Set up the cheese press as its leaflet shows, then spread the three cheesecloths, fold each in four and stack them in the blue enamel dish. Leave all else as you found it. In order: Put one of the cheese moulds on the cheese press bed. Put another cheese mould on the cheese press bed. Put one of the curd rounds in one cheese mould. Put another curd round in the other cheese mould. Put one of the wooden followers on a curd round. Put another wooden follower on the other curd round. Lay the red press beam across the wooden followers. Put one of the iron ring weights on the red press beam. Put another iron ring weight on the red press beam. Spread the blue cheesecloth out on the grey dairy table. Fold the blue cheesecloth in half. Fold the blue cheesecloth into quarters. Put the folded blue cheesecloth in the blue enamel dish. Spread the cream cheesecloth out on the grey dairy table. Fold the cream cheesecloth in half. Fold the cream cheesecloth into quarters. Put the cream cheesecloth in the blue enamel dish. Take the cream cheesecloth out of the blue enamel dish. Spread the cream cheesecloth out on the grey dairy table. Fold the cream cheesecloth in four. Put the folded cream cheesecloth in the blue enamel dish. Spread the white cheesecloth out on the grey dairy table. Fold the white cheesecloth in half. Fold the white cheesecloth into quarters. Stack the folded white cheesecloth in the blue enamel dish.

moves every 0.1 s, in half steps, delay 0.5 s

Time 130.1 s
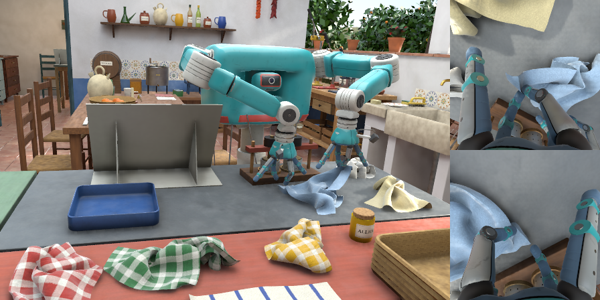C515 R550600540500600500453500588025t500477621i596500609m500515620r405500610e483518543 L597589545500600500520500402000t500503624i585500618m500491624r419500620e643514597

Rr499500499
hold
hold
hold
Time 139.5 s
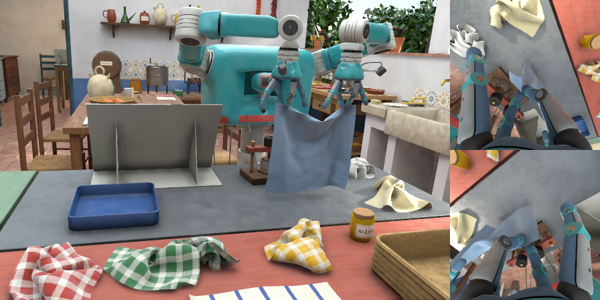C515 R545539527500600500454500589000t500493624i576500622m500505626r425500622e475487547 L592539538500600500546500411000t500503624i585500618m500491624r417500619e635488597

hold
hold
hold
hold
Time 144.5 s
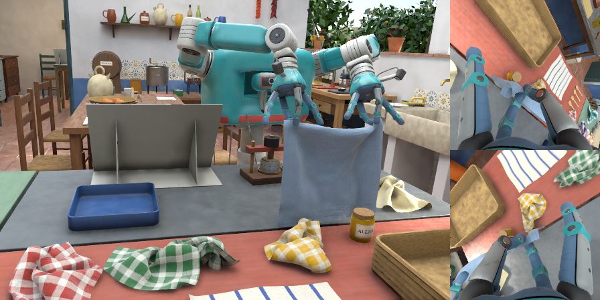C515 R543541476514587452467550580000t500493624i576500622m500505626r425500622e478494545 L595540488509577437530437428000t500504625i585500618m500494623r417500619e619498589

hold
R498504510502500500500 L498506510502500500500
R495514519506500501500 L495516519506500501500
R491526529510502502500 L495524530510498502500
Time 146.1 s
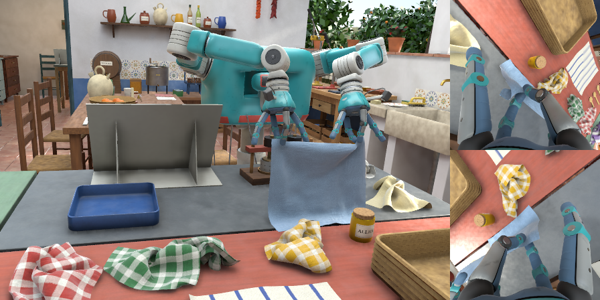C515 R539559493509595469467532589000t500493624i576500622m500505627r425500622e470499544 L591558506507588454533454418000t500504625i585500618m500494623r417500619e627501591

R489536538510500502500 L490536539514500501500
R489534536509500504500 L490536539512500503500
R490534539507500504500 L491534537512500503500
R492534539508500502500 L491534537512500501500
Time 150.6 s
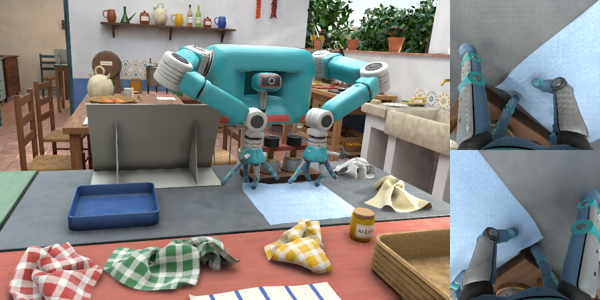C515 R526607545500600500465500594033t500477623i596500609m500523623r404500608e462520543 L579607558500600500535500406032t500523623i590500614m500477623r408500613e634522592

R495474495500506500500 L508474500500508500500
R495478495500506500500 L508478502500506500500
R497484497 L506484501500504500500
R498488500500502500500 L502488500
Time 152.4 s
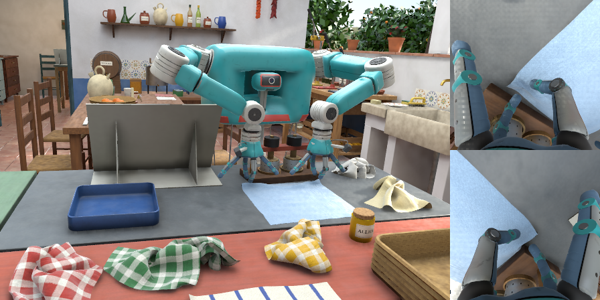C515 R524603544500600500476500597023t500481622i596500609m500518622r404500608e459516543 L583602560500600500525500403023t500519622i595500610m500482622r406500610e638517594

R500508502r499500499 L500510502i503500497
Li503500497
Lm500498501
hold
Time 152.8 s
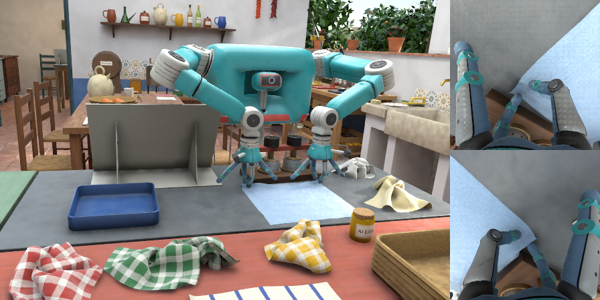C515 R523607544500600500477500597023t500481623i596500609m500518622r404500609e460519543 L584607561500600500524500403023t500519623i594500611m500482622r406500610e639520594

Rt500499501 Lm500497501
hold
Rt500503501m500496500 Lt500497500i503500498m500502500
Rt500504500m500495500 Lt500496500m500504500r498500498
Rt500505500m500495500 Lt500496500
Rt500505500m500495500 Lt500496500m500504500
Rt500504500m500495500 Lt500496500m500504500
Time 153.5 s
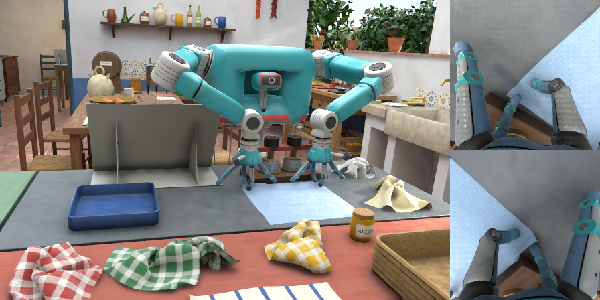C515 R523608544500600500477500597025t500481623i596500608m500520623r405500610e460520543 L584608561500600500524500403025t500520623i594500611m500481623r406500610e638521594

Rt500504500m500494500 Lt500496500m500504500
Rt500504500m500494499 Lt500496500m500504500
Rt500504500m500494499 Lt500496500m500504500
Rt500504500m500494499 Lt500496500m500504500
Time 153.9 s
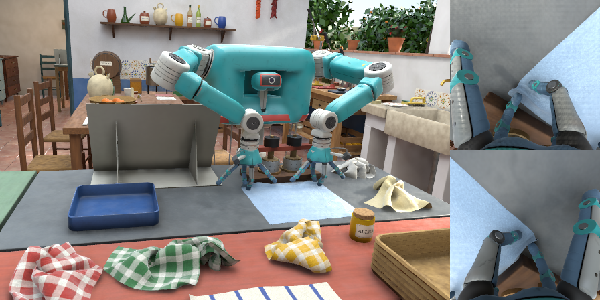C515 R523608544500600500477500597015t500486623i596500608m500515623r405500610e460520543 L584608561500600500524500403017t500515623i596500609m500485623r406500611e638521594

Rt500505500m500494500 Lt500496500m500504500
Rt500504500m500493499 Lt500496500m500504500
Rt500502499m500493500 Lt500496500m500504500
Rt500514492i498500502m500480487r501500500 Lt500495500m500505500
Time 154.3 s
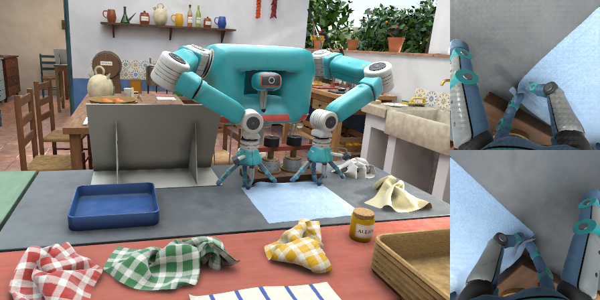C515 R523608544500600500477500597006t500491623i596500608m500510624r405500610e460520543 L584608561500600500524500403007t500510623i596500609m500490623r406500611e638521594

Rt500525482i495500504m500466471r502500502 Lm500506501
Rt500531474m500460457r505500504 Lt500493496m500510495r498500498
Ri495500504r505500504 Lt500479486i496500503m500527480r501500500
Ri495500504r505500504 Lt500469475i495500504m500538462r503500502
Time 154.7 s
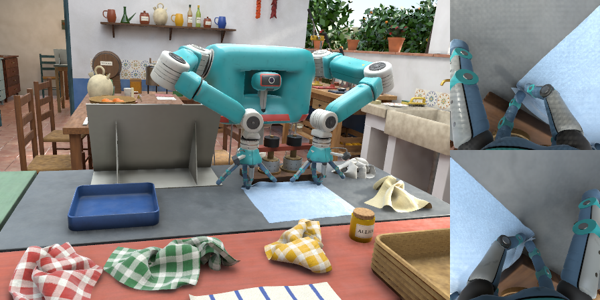C515 R523608544500600500476500597003t500492625i596500608m500508625r405500610e460520543 L584608561500600500524500403001t500507624i596500609m500492623r406500611e638521594

Ri495500504m500460458r505500504 Lt500467473i495500504m500540458r504500504
Ri494500504 Lt500468473i495500504r504500503
Ri494500504 Li495500504r503500502
Ri494500504 Li494500504r503500502
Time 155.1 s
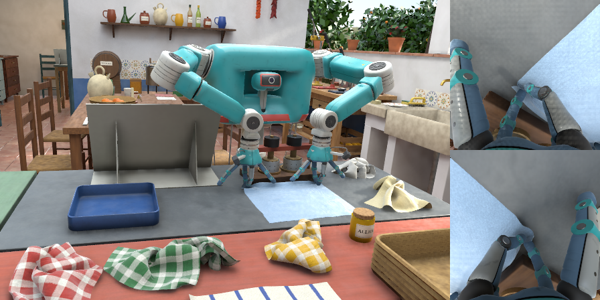C515 R523608544500600500476500597000t500494623i592500612m500507624r410500614e460520543 L584608561500600500524500403000t500507624i595500609m500494624r407500611e638521594

Ri494500503r501500501 Li494500504r504500503
Ri494500503 Li494500504r504500503
L500500500i494500503r503500502
R500496498i495500502 L501496496498500500500i494500503r500500499
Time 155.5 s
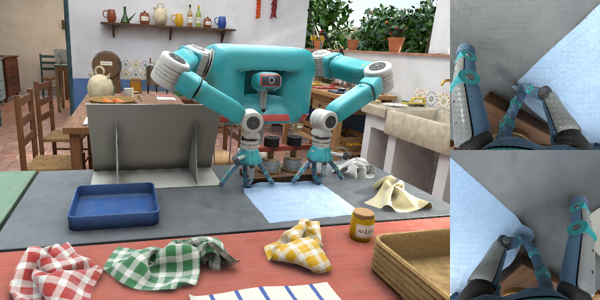C515 R523608544500600500476500597000t500494623i586500617m500507624r414500617e460520543 L584608561500600500524500403000t500506624i589500614m500494624r413500616e638521594

R502490492 L502490492i495500503r499500499
R503480486 L503480486i495500503
R504474484 L504474484498500500500i496500502
R504472483 L504472484496500499500i498500501
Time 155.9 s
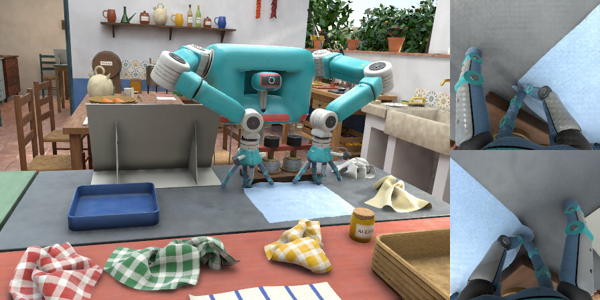C515 R523608544500600500476500597000t500494623i579500620m500507624r416500618e460520543 L584608561500600500524500403000t500506624i583500618m500494624r416500618e638521594

R504472483 L504472483i499500500
R504474484 L504474484498500500500
R501478486 L503478486498500500500i499500500
R500482490 L502482490498500500500
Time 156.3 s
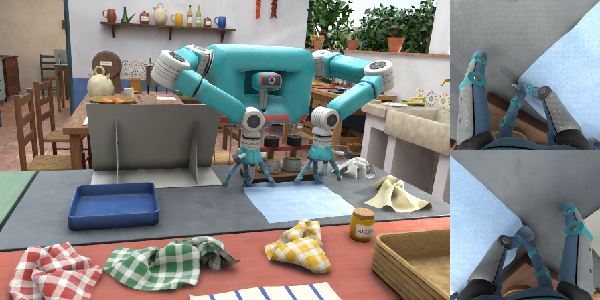C515 R524605541500600500477500597000t500494623i575500621m500507624r416500618e460518543 L584605558500600499524499403000t500506624i577500622m500494624r419500620e638519594

R501486494 L501486494498500500500
L500492498
R500496500 L500496500
hold
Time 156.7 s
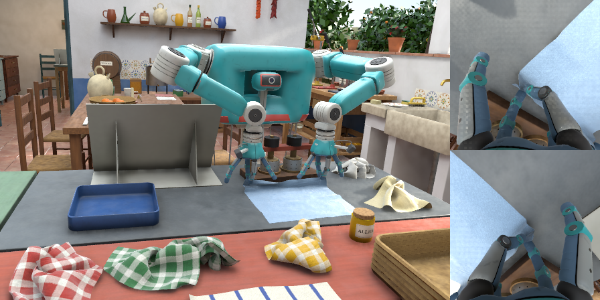C515 R525600538500600500477500597000t500494623i575500622m500507624r416500618e460515543 L585600555501600497524497403000t500506624i575500622m500494624r419500620e638517594

hold
hold
R501490494 L501490494498500500500
R504480484498500500500 L504480484496500499500
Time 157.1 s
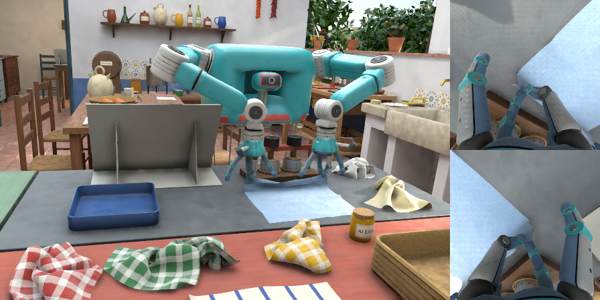C515 R525599537500600500476500597000t500494623i575500622m500507624r416500618e459514543 L586599553501600497524497403000t500506624i575500622m500494624r419500620e639516594

R507472473496500499500 L507470473494500499500
R508468467496500499500 L508466467494500499500
R509464463496500499500 L509464465492500498500
R509462463496500501500 L509464465492500498500
R509464463496500501500 L509464465492500498500
R509466463496500499500 L509466465492500498500
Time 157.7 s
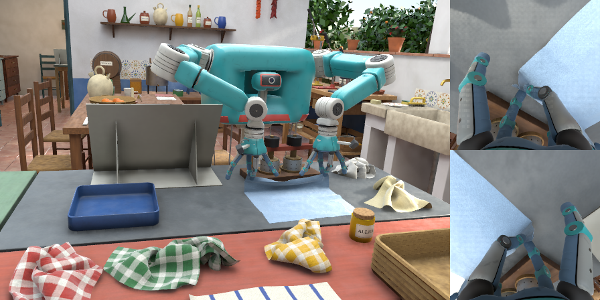C515 R526596533501600499476501597000t500494623i575500622m500507624r416500618e460513543 L586595550501600494524494403000t500506624i575500622m500494624r419500620e638514594

R510470461496500499500 L509470463492500498500
R511478457494500499500 L510476459492500498500
R511488455494500499500 L511488455490500498500
R511498453494500499500 L511498455488500497500
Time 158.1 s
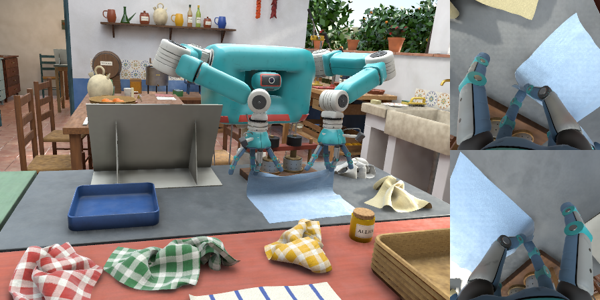C515 R528588525501600496477504597000t500494623i575500622m500507624r416500618e461510543 L588588542503599489523489403000t500506624i575500622m500494624r419500620e637511594

R511512455494500499500 L511510457488500497500
R509520457492500498500 L510520459489500495500
R510526461494500499500 L510526461489500495500
R509528463494500499500 L509528465488500497500
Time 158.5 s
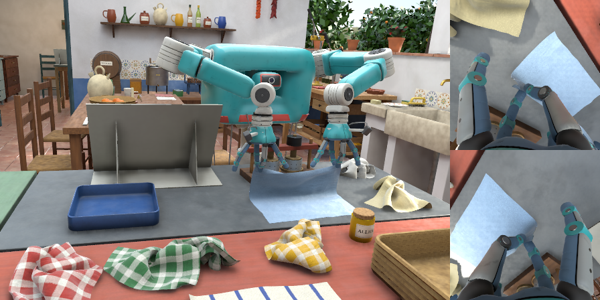C515 R530584515502600493477507597000t500494623i575500622m500507624r416500618e464509543 L591584532504598483523483404000t500506624i575500622m500494624r419500620e635509593

R509528463494500499500 L509528465490500500500
R509528463494500499500 L509528465490500498500
R508526467494500499500 L506526467490500498500
R507524471494500499500 L507524471492500498500
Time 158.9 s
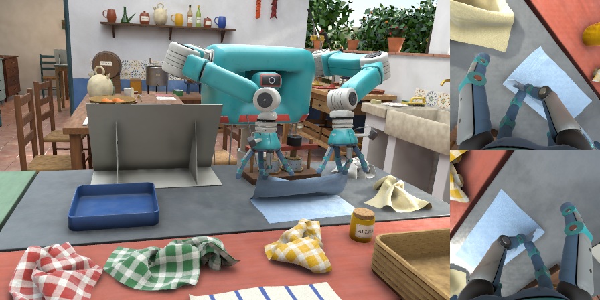C515 R532588506503599489477511597000t500494623i575500622m500506624r416500618e469513542 L593588523507597475523474406000t500506624i575500622m500494624r419500620e631513591

R505518479 L507516479494500499500
R504510484496500499500 L503512486494500499500
R502504492
L498498500
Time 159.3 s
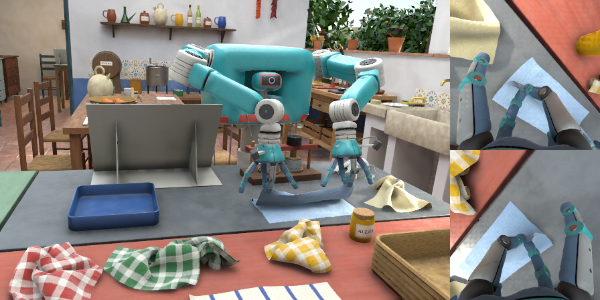C515 R535595497504599485477515596000t500494623i575500622m500506624r416500618e475519542 L594595515508595468523468408000t500506624i575500622m500494624r419500620e627520590

hold
hold
hold
R500502498 L500504498
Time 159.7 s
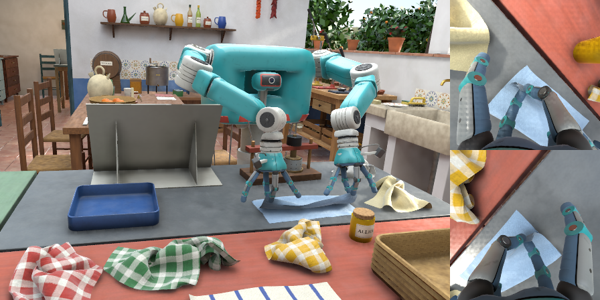C515 R536598493504598483477517596000t500494623i575500622m500506624r416500618e478522543 L596598511508593465522464409000t500506624i575500622m500494624r419500620e624523589

R502510492 L502510492
R503518486 L503518488
R504522483498500500500 L504524484498500500500
R506522485 L502524484
R503518486 L501520486
R502514490498500500500 L502514490499500498500
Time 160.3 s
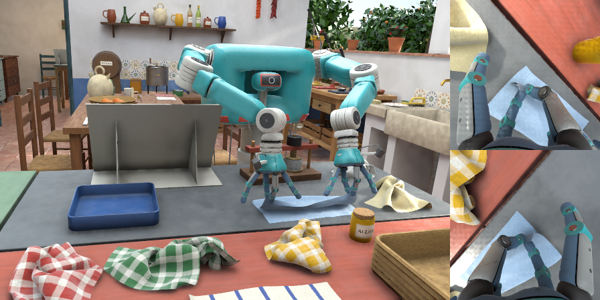C515 R536599493504598483477517596000t500494623i575500622m500506624r416500618e479523543 L596599510508593465522464409000t500506624i575500622m500494624r419500620e623524589

R502510492 L501510494
hold
hold
hold
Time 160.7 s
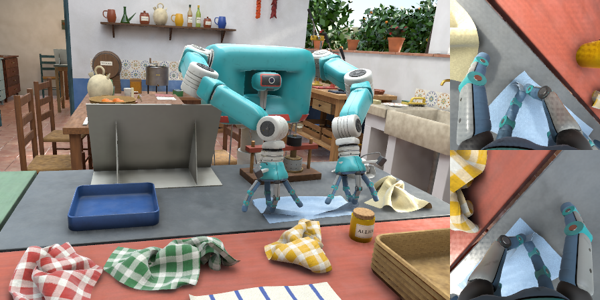C515 R537604489504598483477518596000t500494623i575500622m500506624r416500618e484528544 L596604506508593464522463410000t500506624i575500622m500494624r419500620e617530589

hold
Rt500530475m500460459 Lt500469474i501500500m500540459
Rt500521483i505500498m500469472r496500497 Lt500478482i506500497m500531472r493500496
Rt500503495i511500494m500491491r493500495 Lt500497494i514500492m500508491r488500492
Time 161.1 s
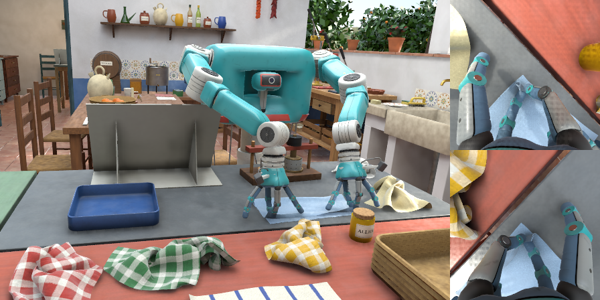C515 R537606488504598482477519596000t500493623i575500622m500506624r416500618e485529545 L597606505509593464522463410000t500506624i575500622m500494624r419500620e614532589

Rt500490499i516500491m500510498r488500491 Lt500511499i513500492m500490499r491500493
Rt500487501i512500493m500514500 Lt500513500i512500493m500486500r490500492
Rt500486502i510500492m500516501r493500494 Lt500514502i509500494m500484502r492500494
Rt500494501i506500494m500509502 Lt500506501i507500494m500491501
Rt500499500i503500497m500503501r497500497 Lt500501500m500497500r497500497
Ri502500498m500499501r497500497 Li502500498r498500498
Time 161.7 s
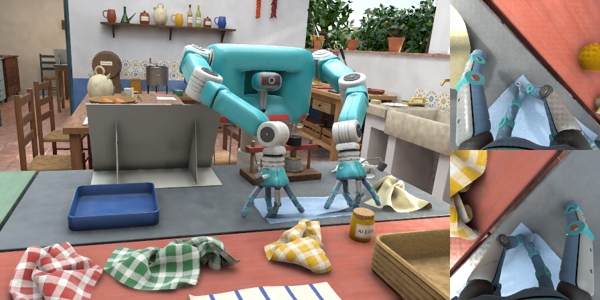C515 R537606488504598482477519596001t500492621i585500617m500506621r411500615e485529545 L597606505509593464522463410001t500508621i585500617m500494621r411500614e614531589

Rt500501500m500499500 Li502500498m500501500r498500498
Ri502500498r498500498 Li502500498r497500497
hold
Li502500498
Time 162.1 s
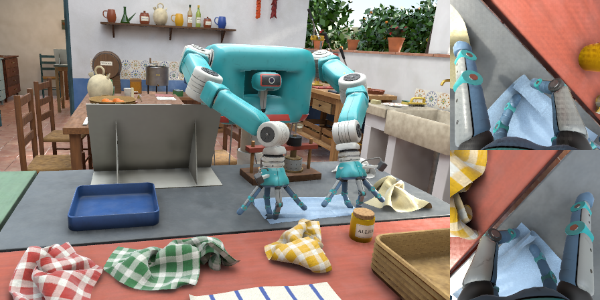C515 R537606488504598482477519596026t500480623i592500612m500520623r406500611e485529545 L597606505509593464522463410026t500520623i593500611m500480623r405500610e615531589

Rr498500498 Li504500496
R499496496496500499500 L500490502
R499494489494500499500r498500498 L500480502501500502500
R498494483490500498500r498500498 L502470500
R501494480488500497500r496500496 L501464502502500500500
R502496476488500497500 L502464507504500501500
R504496476488500497500 L506464510504500501500
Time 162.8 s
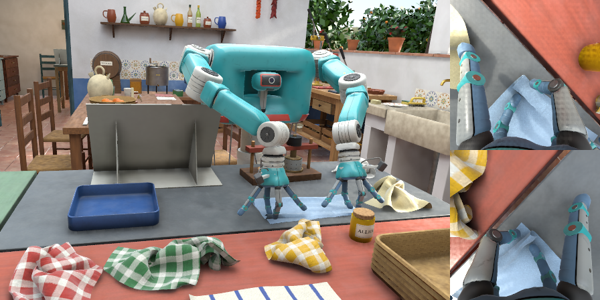C515 R537606487505598481477520595024t500481623i590500614m500519623r408500612e485529545 L596606505509593464522463410024t500519623i592500612m500481623r406500611e615531589

R503492478490500498500 L509466513506500501500
R503484480492500498500 L512470517510500502500
R500476490498500500500 L513474522510500502500
R498470501504500501500 L515474522510500502500
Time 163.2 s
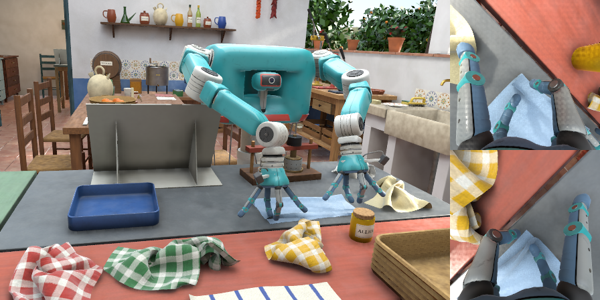C515 R537606482506596474478527594024t500481623i590500614m500519623r408500612e486529545 L597600506508594466522465409024t500519623i592500612m500481623r406500611e618527588

R496468507506500501500 L515474522508500502500
R493470511506500501500 L515476522508500502500
R492476517508500502500 L517476523508500502500
R493478521510500502500 L517476523508500502500
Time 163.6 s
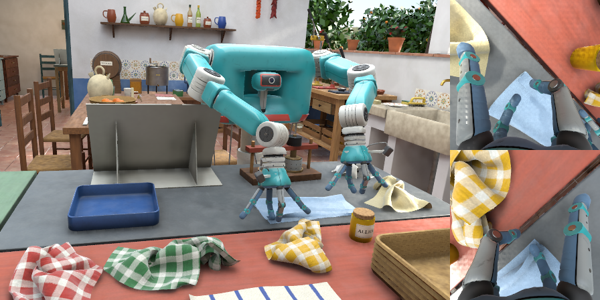C515 R538603478507595469478532592024t500481623i590500614m500519623r408500612e487529545 L599594509507595471523470407024t500519623i592500612m500481623r406500611e623522589

R492480523512500503500 L515474522508500502500
R490482524512500503500 L515474522508500502500
R489486526512500503500 L515474522510500502500
R489486526512500503500 L515476522510500502500
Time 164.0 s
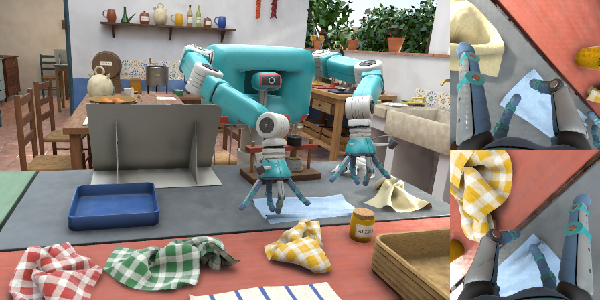C515 R537598480506596474477527594024t500481623i590500614m500519623r408500612e485525544 L603589513505597477523476406024t500519623i592500612m500481623r406500611e628518590

R489486526510500502500 L517476523508500502500
R490484524510500502500 L517476523508500502500
R492486523510500502500 L515476522508500502500
R493488521510500502500 L512480519506500501500
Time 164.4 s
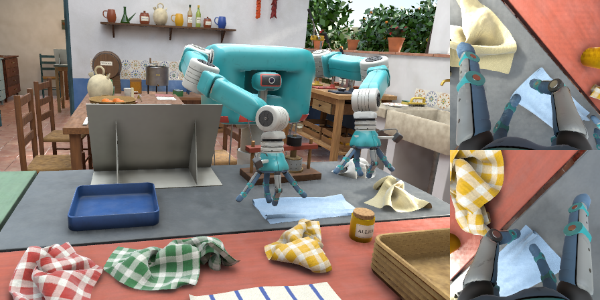C515 R535595485504598482477518596024t500481623i590500614m500519623r408500612e482522543 L606584518504598483523482404024t500519623i592500612m500481623r406500611e633515592

R494490517 L509484515504500501500
R495492513504500501500 L506486510504500501500
L502492507
L501496504
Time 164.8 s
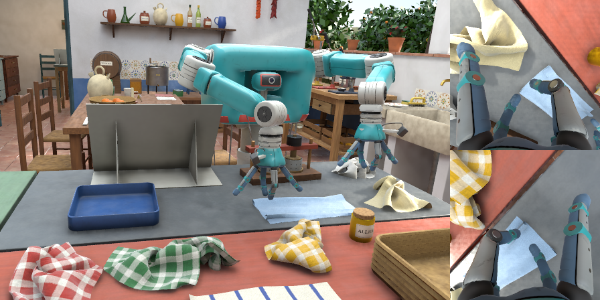C515 R533592490503599490477511597024t500481623i590500614m500519623r408500612e479520543 L610580523502599489523488403024t500519623i592500612m500481623r406500611e638512594

hold
hold
R499498512502500500500t500498500m500502500 L491504502t500502500m500498500
R499502522 L483512504502500500500
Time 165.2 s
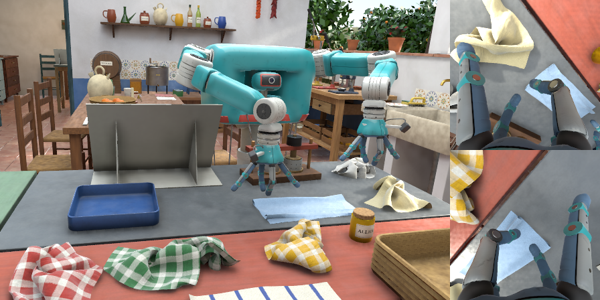C515 R532591493502600493476507597024t500481623i590500614m500519623r408500612e478519543 L612577525502600491523491403024t500519623i592500612m500481623r406500611e639511595

R497506530502500500500 L472522504
R495506536502500500500 L468526504502500500500
R494506540504500501500 L466528506502500500500
R494506540e486492497 L466528506502500500500
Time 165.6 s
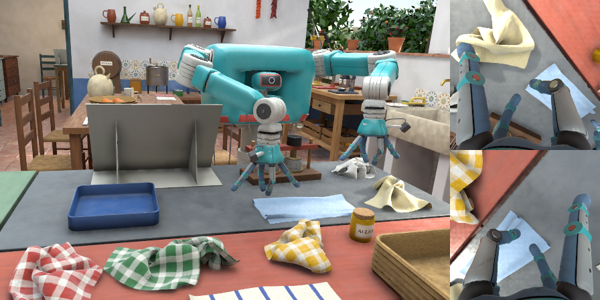C515 R532591494502600494476506597025t500481623i590500614m500519623r408500612e477519543 L611578525502600491523491403025t500519623i592500612m500481623r406500611e639511595

R496508540504500501500 L464530505502500500500
R496506540 L466530506502500500500
R496508540504500501500 L466528506502500500500
R496508540504500501500 L466528506502500500500
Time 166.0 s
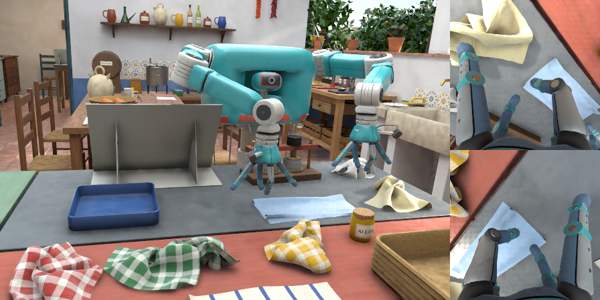C515 R531593501501600496477505597028t500479623i590500614m500521623r408500612e473519542 L605584526502600493523493403028t500521623i592500612m500479623r406500611e635514593

R497514538504500501500 L470532505502500500500
R496520532 L474536506502500500500
R497528522502500500500 L483540504
R499532512 L491540502
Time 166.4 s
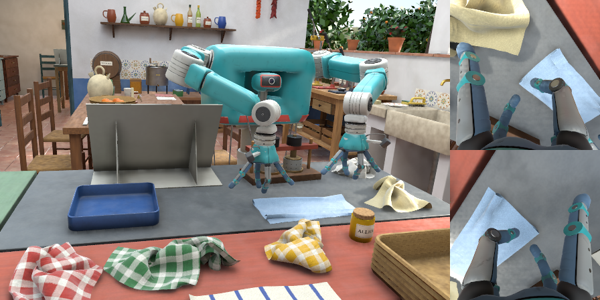C515 R531596509500600498477502597028t500479623i590500614m500521623r408500612e470517542 L597591527501600495523495403028t500521623i592500612m500479623r406500611e630519591

R501534506 L495540503
R499530504 L498534501
R500522502 L500526502
R500514502 L501518502
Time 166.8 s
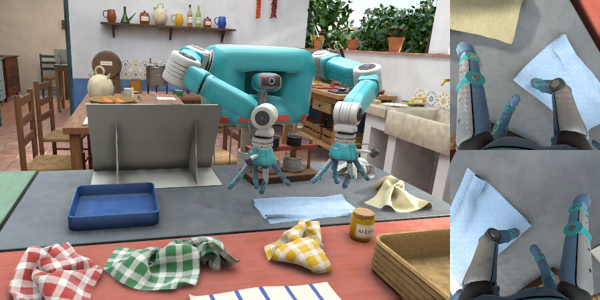C515 R530600516500600500477500597028t500479623i590500614m500521623r408500612e468519542 L592599527501600497523497403028t500521623i592500612m500479623r406500611e625524590

R500506502 L500508502
hold
hold
hold
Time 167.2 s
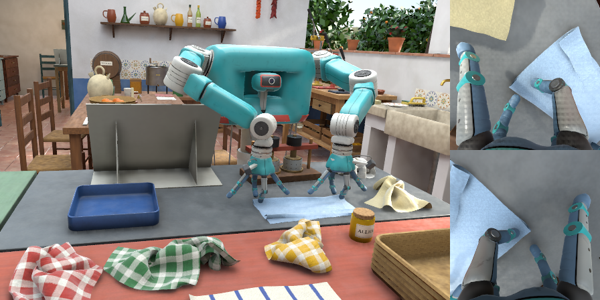C515 R530607516500600500477500597028t500479623i590500614m500521623r408500612e470523543 L591607527501600497523497403028t500521623i592500612m500479623r406500611e623529590

Rt500503501i506500495m500496500 Lt500496500m500503500r498500498
Rt500504501m500495500 Lt500495500m500504500
Rm500495500
Rt500505500i503500497m500495500 Lt500495500m500504500
Rt500505500m500495500 Lt500495500m500504500
